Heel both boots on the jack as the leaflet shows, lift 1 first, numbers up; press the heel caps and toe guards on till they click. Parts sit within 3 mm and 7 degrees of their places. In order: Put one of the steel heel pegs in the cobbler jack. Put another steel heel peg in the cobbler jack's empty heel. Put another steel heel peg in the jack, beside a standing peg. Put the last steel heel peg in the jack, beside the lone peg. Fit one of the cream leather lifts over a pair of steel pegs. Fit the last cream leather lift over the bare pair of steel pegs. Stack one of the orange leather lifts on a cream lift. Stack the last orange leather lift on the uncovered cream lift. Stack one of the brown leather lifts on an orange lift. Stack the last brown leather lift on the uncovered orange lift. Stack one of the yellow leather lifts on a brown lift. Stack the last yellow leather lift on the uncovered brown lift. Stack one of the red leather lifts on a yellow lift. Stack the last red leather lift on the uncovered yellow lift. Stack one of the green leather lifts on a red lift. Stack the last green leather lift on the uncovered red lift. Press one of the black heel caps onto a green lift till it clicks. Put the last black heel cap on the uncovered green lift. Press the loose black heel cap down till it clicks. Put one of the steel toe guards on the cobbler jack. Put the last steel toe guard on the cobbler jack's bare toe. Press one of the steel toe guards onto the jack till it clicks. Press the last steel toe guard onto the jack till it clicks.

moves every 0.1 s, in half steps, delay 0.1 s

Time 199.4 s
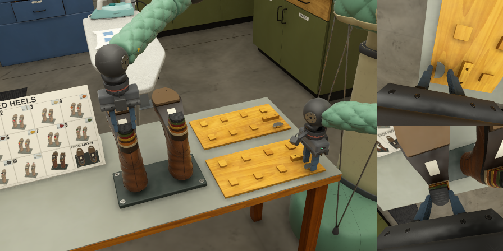C535 R446656479500600499597500525041e504584592 L593718496500600500472500596036e683624418

hold
hold
L500498500500500500475
hold
hold
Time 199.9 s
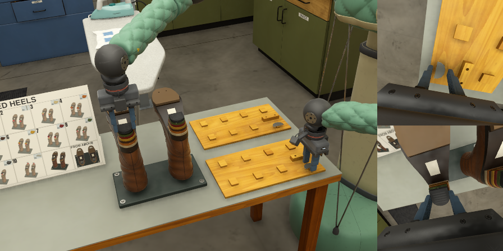C535 R446656479500600500597500525041e504584591 L593718496500600500472500596036e683624418

hold
hold
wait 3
R503512503
R503508503
R503504501
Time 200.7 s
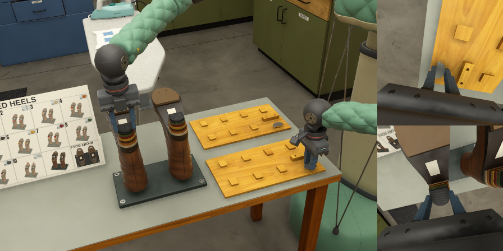C535 R446656479500600500597500525041e504584591 L593718496500600500472500596021e683624418

R503500501500500500510
R503498503500500500508
hold
hold
hold
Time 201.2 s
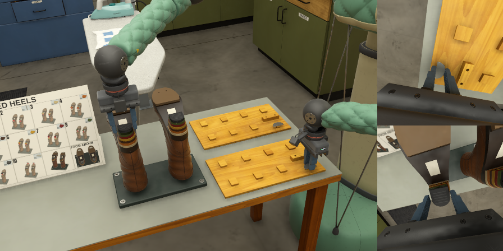C535 R446657479500600500597500525049e504584592 L592718496500600500472500596021e684624418

R504488501
R504484499
R503482497
R501482497 L501498502
hold
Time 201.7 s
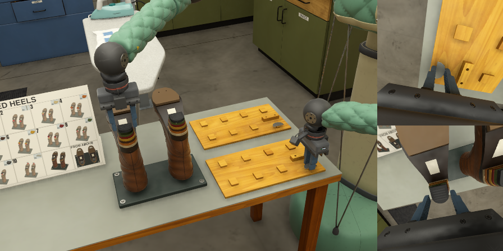C535 R446654478500600500597500525049e504583592 L593718496500600500472500596021e684624418

R503494501
hold
R503496503500500500464
hold
hold
hold
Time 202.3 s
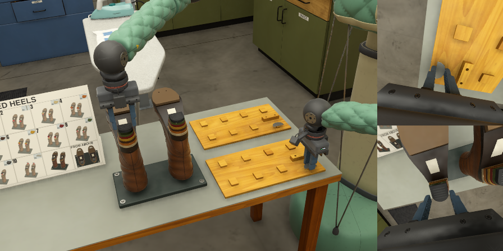C535 R446653478500600500597500525035e504583592 L593718496500600500472500596021e684624418

hold
hold
R503500501
R503504501
R501510504
R501516504
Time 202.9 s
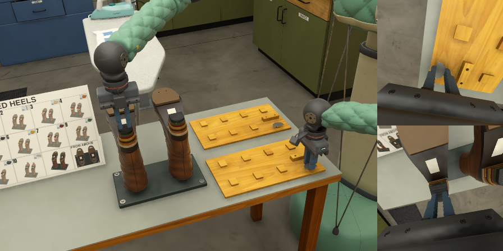C535 R446654478500600500597500525013e504583591 L593718496500600500472500596021e684624418

R501520504
R501526504
R501528502
hold
hold
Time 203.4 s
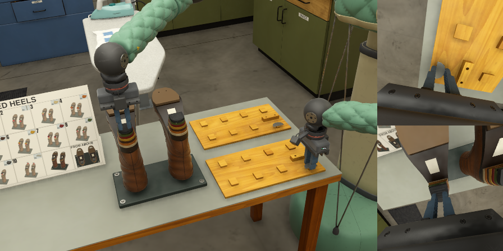C535 R446655478500600500597500525013e504584590 L593718496500600500472500596021e683624418

R501528504
hold
hold
R502534506
R502538506
R502540506
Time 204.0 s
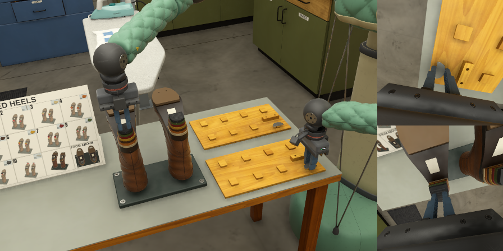C535 R446655478501600501597499525013e505584589 L593718496500600500472500596021e683624418

R501542504
hold
hold
R502540506
R502536506
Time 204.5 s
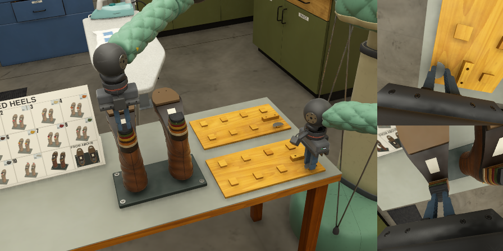C535 R446655478501600501597499525013e505584588 L593718496500600500472500596021e683624418

R503526508
R503514508
R503502508
R502492510
R502488510
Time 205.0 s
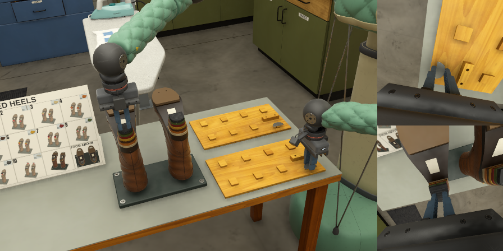C535 R446655478501600501597499526014e504583589 L592718496500600501472499596021e683624418

R503486508499500503540
R506488504498500501540
R506492504498500501540
R503496503500500500519
hold
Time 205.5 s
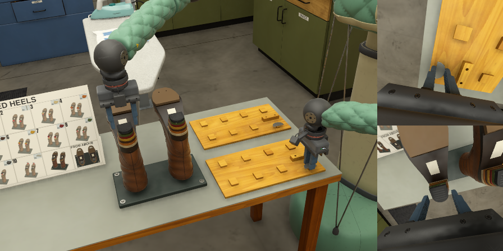C535 R446653479500600500597500525056e503583593 L593718496500600500472500596021e684624417

hold
hold
hold
hold
hold
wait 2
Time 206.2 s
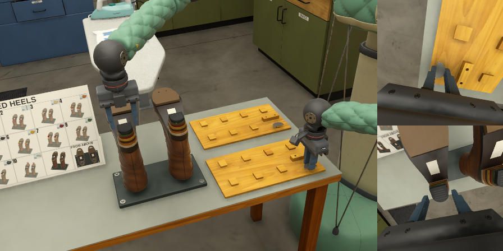C535 R446653479500600500597500525056e503582592 L593718496500600500472500596021e684624418

R503500501
R501502502500498500500
R501506504500496500500
R501510504500494500500
R501512504498494501500
R501508504498496501500
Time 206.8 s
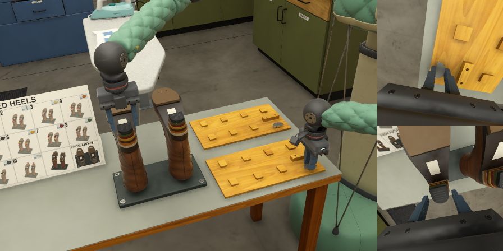C535 R446655479500600500596500528056e504583592 L593718496500600500472500596021e684624418

hold
R501500504500498500500
R501498502500498500474
hold
R503496501
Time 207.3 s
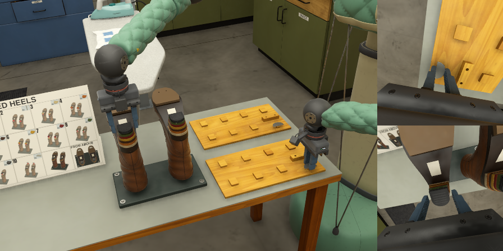C535 R446657479500600500595500531050e504584592 L593718496500600500472500596021e684624418

hold
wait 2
R501492504
R501486504
R503470501
R503458501
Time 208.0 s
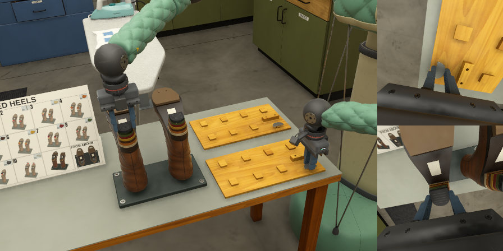C535 R446656479500600500595500531041e504584593 L593718496500600500472500596021e684624418

R501446504
R503444508
R501452508
R501464508
R500480506
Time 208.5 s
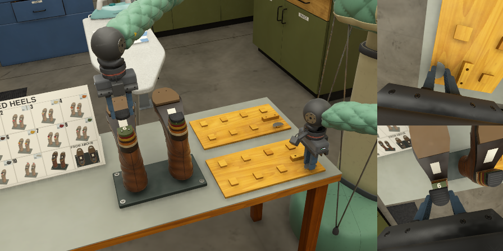C535 R446644480500600500595500530041e502578595 L593718496500600500472500596021e684624418

R501490504
hold
hold
hold
hold
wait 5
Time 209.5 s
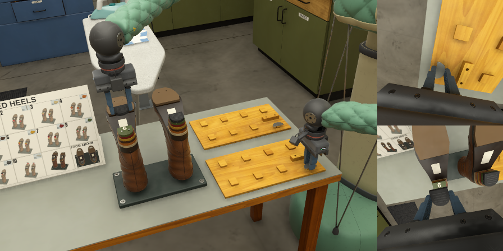C535 R445642480500600500595500531041e501577596 L593718496500600500472500596021e684624418

R503496503
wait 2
R503500501
R502506499
R503522497
R503536497500502500500
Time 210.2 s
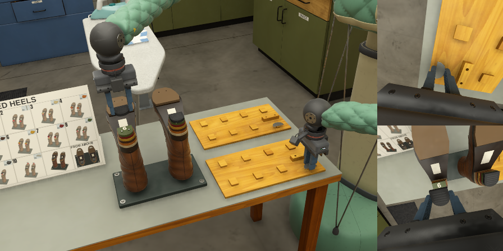C535 R446642480500600500595500531041e501578595 L593718496500600500472500596021e684624418

R505546496
R504546499
R503540501
R503528503
R503518501
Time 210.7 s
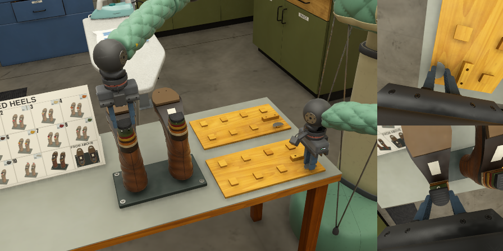C535 R446654479500600500596500530041e503583593 L593718496500600500472500596021e684624418

R501512502
R503508501
R503508501501500502500
R503510501
R503512501
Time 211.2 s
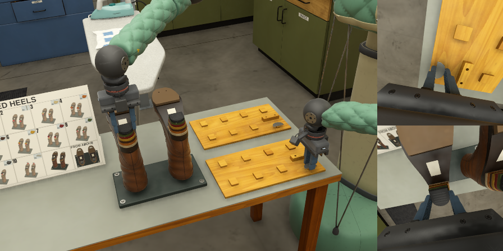C535 R446657479500600500595500530041e504584592 L593718496500600500472500596021e684624418

hold
hold
R503506503
R503504503
R503500503
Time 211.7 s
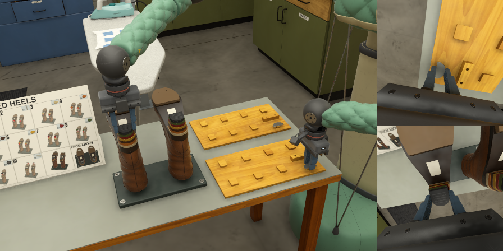C535 R446657479498600499595502530041e504584592 L593718496500600500472500596021e683624418

R503496503501500497514
hold
hold
hold
hold
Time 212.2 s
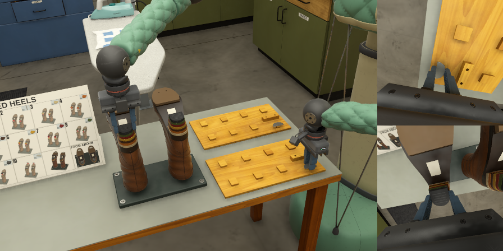C535 R446657479498600500596502529041e504584593 L593718496500600500472500596021e684624418

hold
hold
hold
hold
hold
R503494501
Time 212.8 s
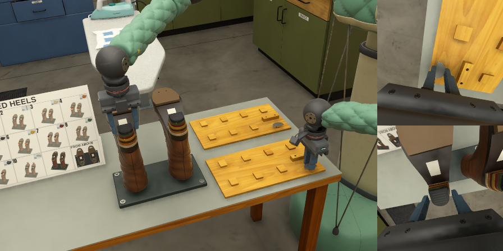C535 R446657479500600500596500530055e504584592 L593718496500600500472500596021e684624418

R503482503
R506468504500498500500
R516454515500494500500
R532452531500490500480
R549468554500482500500
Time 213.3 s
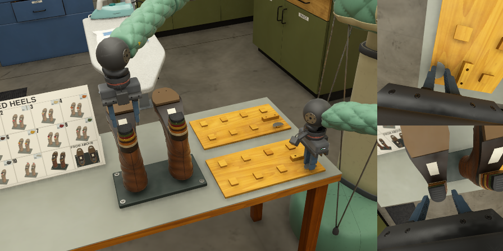C535 R448651481499600500595501532055e502582595 L593718496500600500472500596021e684624418

R563486573499476498500
R569498590499472498500
R570500598499470498500
R567500608501470497500
R563498609501470497500
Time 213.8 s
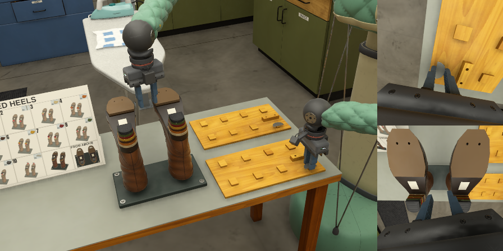C535 R464648501499600499585501553035e498581621 L593718496500600500472500596021e684624418

R564498611502470499500
R565498608502472499500
R568498605501470497500
R570498598499470498500
R576500587499470498500
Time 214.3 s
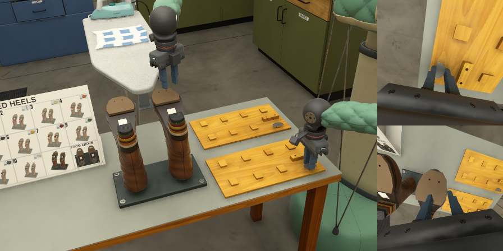C535 R480648529499600500568501574035e500580652 L593718496500600500472500596021e684624418

R582500579502472499500e516492567
R588498568502472499500e514488557
R594498560502470499500
R601498551501470497500
R608500540501470497500
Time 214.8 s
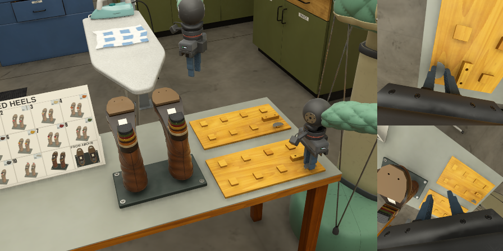C535 R502648548499600500546501589035e505577672 L593718496500600500472500596021e683624418

R615504529501470497500 L502492499
R621516522500470500500 L500482500
R624538513500470500500 L494458502
R626564508500470500500e498540471 L485434505e475476490
R629588504502470499500 L460412512e450470492
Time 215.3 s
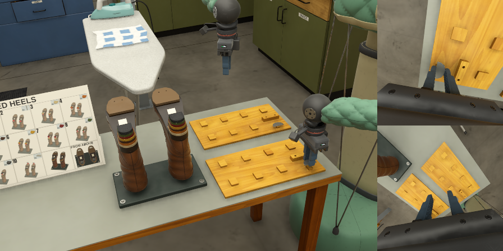C535 R531654554499600499521501598035e507580677 L592712496500600500472500596021e683622417

R629600504502470499500 L437398521e429470498
R624606508499470498500 L417392528e409472507
R621604511499472498500 L405390530
R616604520500472500500 L400388534
R604602524500472500500 L399390532
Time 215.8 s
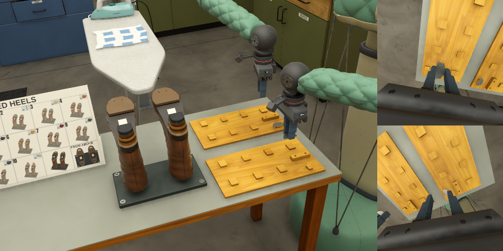C535 R563681556500600500495500600035e508596667 L572686502500600500472500596021e665615417

R584602525500472500500 L397388533
R558594519500474500500 L399388532
R531572510500480500500 L401390532
R516548503500486500500 L397388533
R504522501498492501500 L399396532
